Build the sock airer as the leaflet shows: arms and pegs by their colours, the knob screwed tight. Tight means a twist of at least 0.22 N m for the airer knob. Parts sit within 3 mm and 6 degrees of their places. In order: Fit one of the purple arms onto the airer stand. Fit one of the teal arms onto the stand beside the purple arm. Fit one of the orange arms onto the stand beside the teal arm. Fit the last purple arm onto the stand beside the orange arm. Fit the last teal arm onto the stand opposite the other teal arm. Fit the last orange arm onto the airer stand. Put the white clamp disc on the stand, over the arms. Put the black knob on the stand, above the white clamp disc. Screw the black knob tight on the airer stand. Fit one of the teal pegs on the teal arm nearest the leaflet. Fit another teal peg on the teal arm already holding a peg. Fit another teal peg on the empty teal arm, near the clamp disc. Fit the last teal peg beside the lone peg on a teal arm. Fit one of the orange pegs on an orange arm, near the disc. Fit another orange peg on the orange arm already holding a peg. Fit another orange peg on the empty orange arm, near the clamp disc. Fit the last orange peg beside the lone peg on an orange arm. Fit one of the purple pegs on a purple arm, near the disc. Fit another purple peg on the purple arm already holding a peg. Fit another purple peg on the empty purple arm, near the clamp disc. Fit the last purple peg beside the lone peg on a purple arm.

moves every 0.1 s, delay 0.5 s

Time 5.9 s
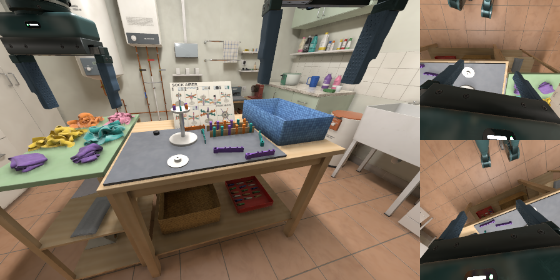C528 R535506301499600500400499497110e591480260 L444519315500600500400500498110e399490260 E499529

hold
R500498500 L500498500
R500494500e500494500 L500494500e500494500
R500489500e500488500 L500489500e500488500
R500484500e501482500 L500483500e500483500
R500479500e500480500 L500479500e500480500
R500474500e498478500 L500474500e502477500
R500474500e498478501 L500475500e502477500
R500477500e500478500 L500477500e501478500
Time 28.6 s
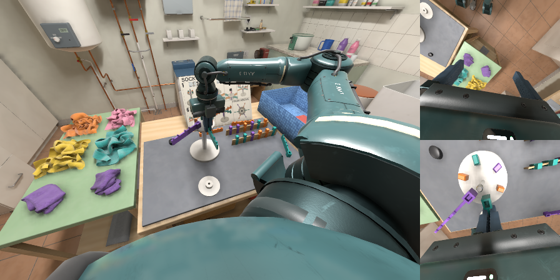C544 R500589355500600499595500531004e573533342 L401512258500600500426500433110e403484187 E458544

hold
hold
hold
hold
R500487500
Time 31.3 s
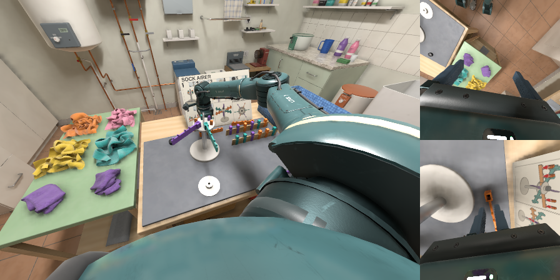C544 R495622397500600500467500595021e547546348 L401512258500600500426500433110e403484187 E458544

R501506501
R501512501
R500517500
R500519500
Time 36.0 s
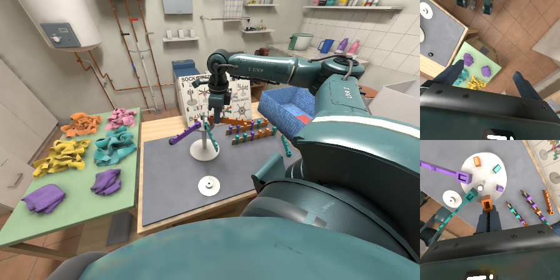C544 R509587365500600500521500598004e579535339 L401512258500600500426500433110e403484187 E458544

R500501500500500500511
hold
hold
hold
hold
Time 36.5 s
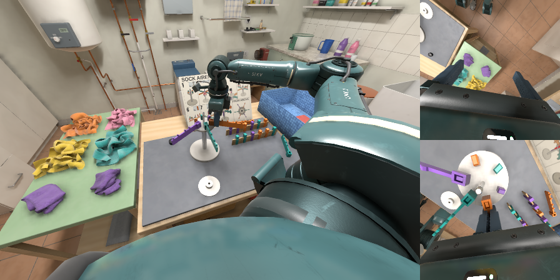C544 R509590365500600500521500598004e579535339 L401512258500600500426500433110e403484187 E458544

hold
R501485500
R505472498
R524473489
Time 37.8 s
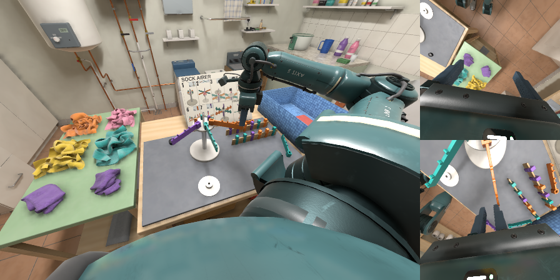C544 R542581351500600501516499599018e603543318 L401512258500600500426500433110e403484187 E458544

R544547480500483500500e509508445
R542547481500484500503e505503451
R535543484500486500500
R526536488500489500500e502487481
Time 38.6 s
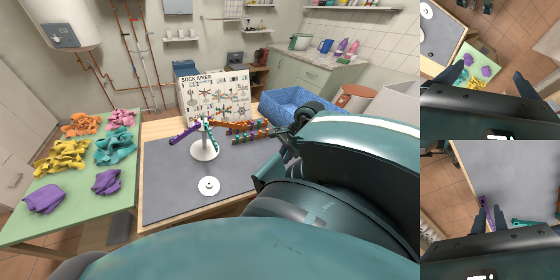C544 R578617335500600500473500596021e618553272 L401513258500600500426500433110e403484187 E458544

hold
hold
hold
R499503500
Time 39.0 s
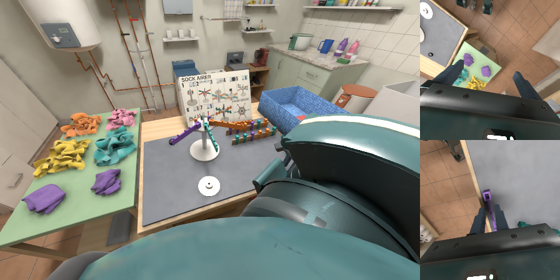C544 R581623333500600500469500595021e619547271 L401513258500600500426500433110e403484187 E458544

R499506499
R500513499
R500518500
R500519500e500498509
R500516500e501493509
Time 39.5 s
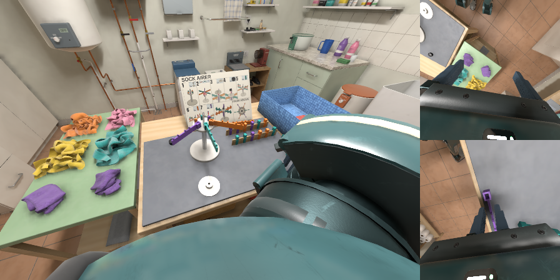C544 R581623333500600500469500595021e619546272 L401512258500600500426500433110e403484187 E458544

R500510499e500495507
R500504499500501500500e500497503
hold
R500499500500500500479
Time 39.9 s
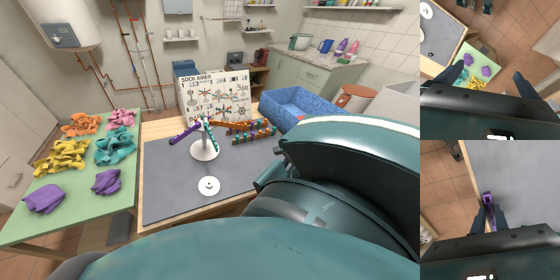C544 R581629333500600500469500595021e619546275 L401512258500600500426500433110e403484187 E458544

hold
hold
hold
hold
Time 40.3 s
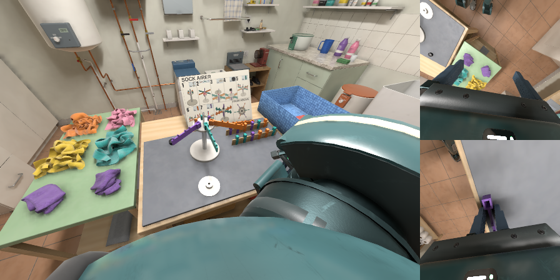C544 R581633333500600500470500595021e619545277 L401513258500600500426499433110e403484187 E458544

hold
hold
hold
R498487501
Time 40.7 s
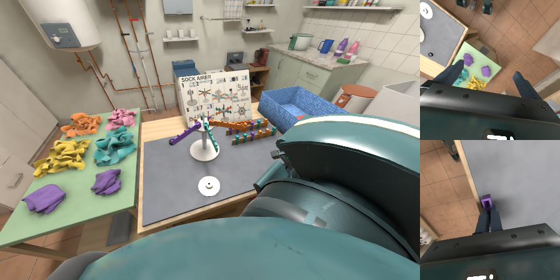C544 R581633333500600500469500595004e619545277 L401513258500600500426499433110e403484187 E458544

R494472504
R483460511e500496506
R471455518e498502520
R463453522500500500500e496502532
R461453524e493501540
R460454524500497500500e490501545
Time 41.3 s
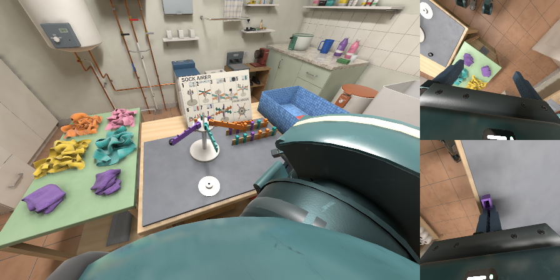C544 R580627334500600500469500595004e619543276 L401513258500600500426499433110e403484187 E458544

R460453525500495500500e486498549
R460454524500492500500e481499550
R459456525500488500500
R455463528500486500500
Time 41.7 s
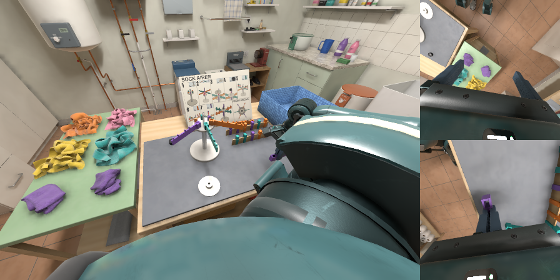C544 R564604343500600500469500595004e617543287 L401513258500600500426499433110e403484187 E458544

R449473530500485500500
R446485532500485500500
R445495533500486500500
R443499535501486500500
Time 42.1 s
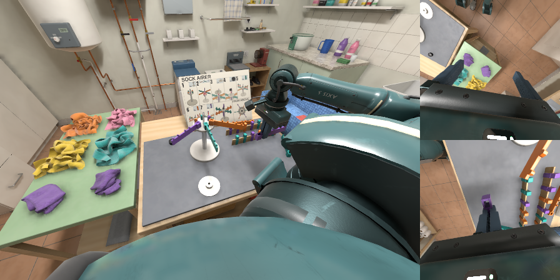C544 R549587352500600500458500591004e609543309 L401513258500600500426499433110e403484187 E458544

R445502534501486501500
R454505528501488501500
R466508521501491500500
R482508512
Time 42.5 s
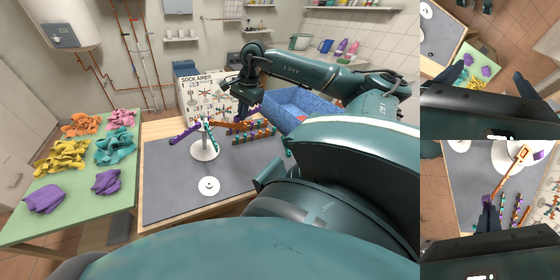C544 R523579367500600499437501578004e591538331 L401513258500600500426499433110e403484187 E458544

R494506505
hold
hold
R501501500
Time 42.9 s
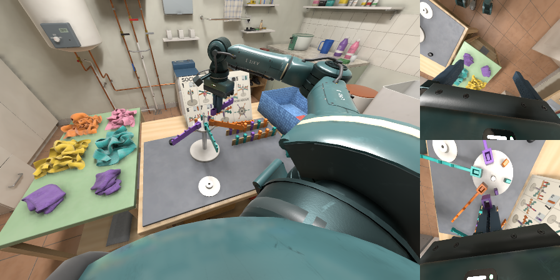C544 R505581378500600500426500567004e572537343 L401513258500600500426499433110e403484187 E458544

hold
hold
hold
hold
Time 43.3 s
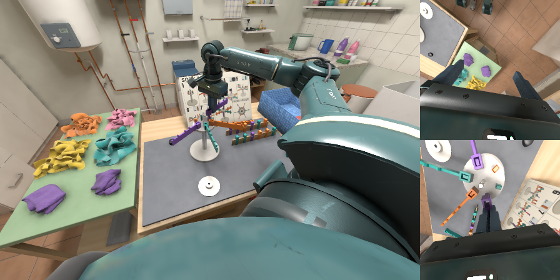C544 R505582379500600500426500567004e570537343 L401513258500600500426499433110e403484187 E458544

R500505500e501496499
R500509500e502499499
R500511500500499501500
R500512500
R500511500
R500510499
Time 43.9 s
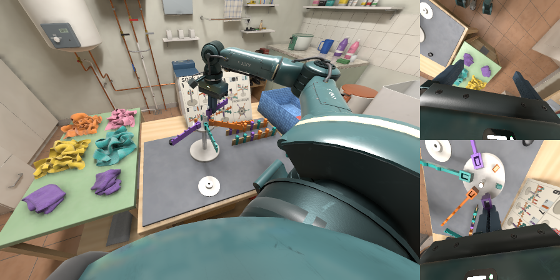C544 R505583379500600500426500567004e570536343 L401513258500600500426500433110e403484187 E458544

hold
R500502500
hold
hold
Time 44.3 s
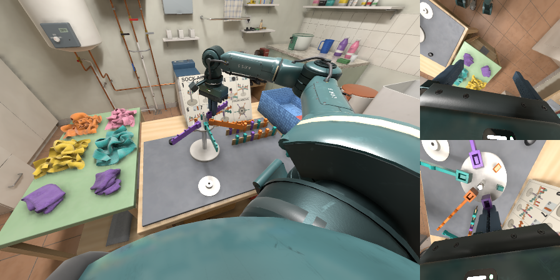C544 R505588379499600500425500566004e571537343 L401512258500600500426500433110e403484187 E458544

R500500500500500500511
hold
hold
hold
hold
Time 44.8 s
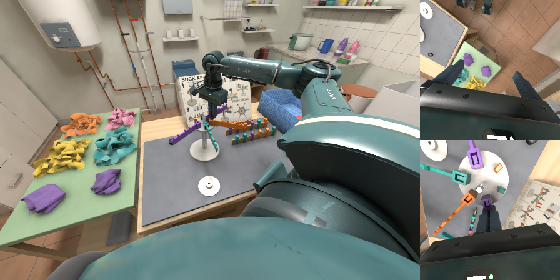C544 R505589379499600500425499566004e571538343 L401512258500600500426500433110e403484187 E458544

hold
R500486500
R505474500
R524474497500496500500
R546484494500492500503
R561494492500490500500
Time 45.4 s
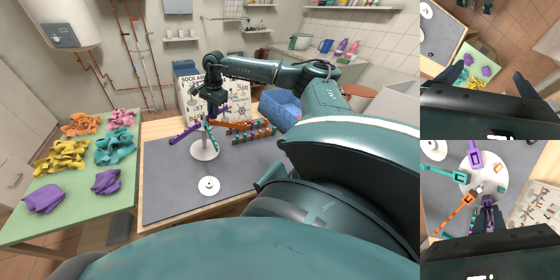C544 R505589379499600500425499566015e571538343 L401512258500600500426500433110e403484187 E458544

R565504491500489500500
R562515491500488499500
R559523492500488499500
R559529492499489499500
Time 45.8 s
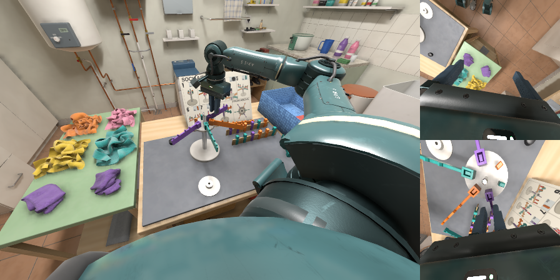C544 R512580378499600500423499564015e579536339 L401512258500600500426500433110e403484187 E458544

R557532492499489500500
R556534492500489500500e525504464 Le500499500
R556535492500489500500e521503466
R556535492500488500500e516504469
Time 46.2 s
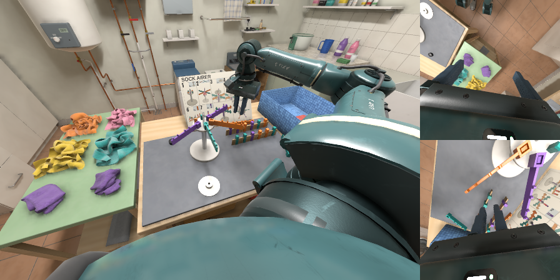C544 R541585374499600501412499548018e598539325 L401512258500600500426500433110e403484187 E458544

R556535493500488499503
R555534493500489499500
R554533492500489499500
R545532493500491500500
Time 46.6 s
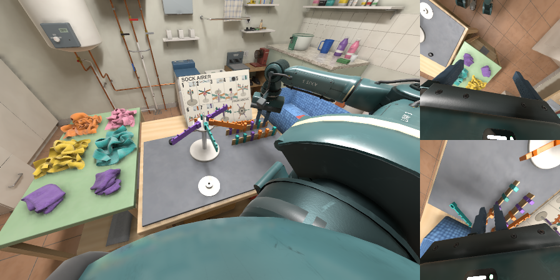C544 R563598371499600500406499535018e609541309 L401512258500600500426500433110e403484187 E458544

R533528495500494500500e502505493
R517518498500496500500e501504497
R505508500
hold
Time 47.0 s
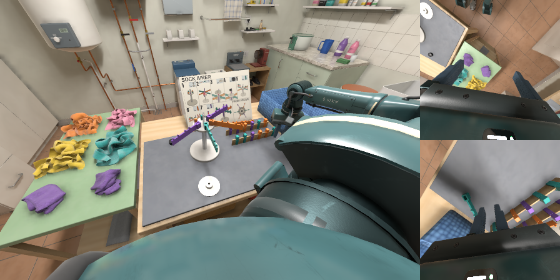C544 R589615367500600500401500517021e614541299 L401513258500600500426500433110e403484187 E458544

R500501500
hold
hold
hold
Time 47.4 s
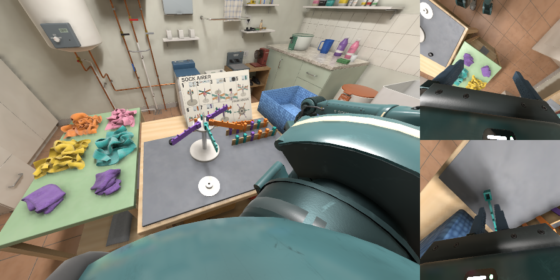C544 R598623366499600500401499510021e614542297 L401512258500600500426500433110e403484187 E458544

R499502500501501500500
R499506500
R499512499500501500500
R500517499
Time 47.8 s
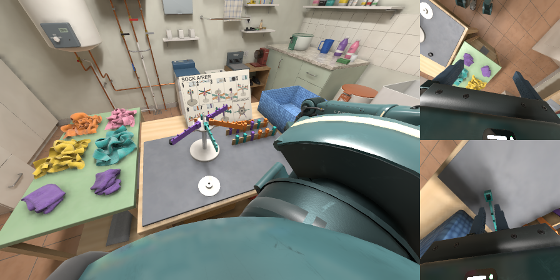C544 R598623366500600500401500511021e614542298 L401512258500600500426500433110e403484187 E458544

R500518500
R500516500
R500509500
R500503500
hold
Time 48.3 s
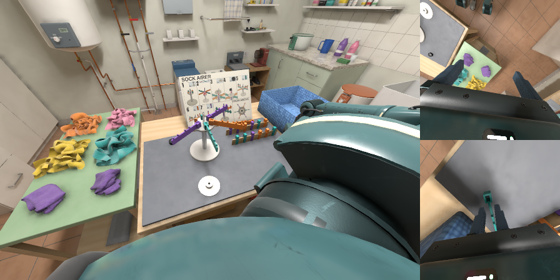C544 R598627366500600500401499512021e614542299 L401512258500600500426500433110e403484187 E458544

R500500500500500500479
hold
hold
hold
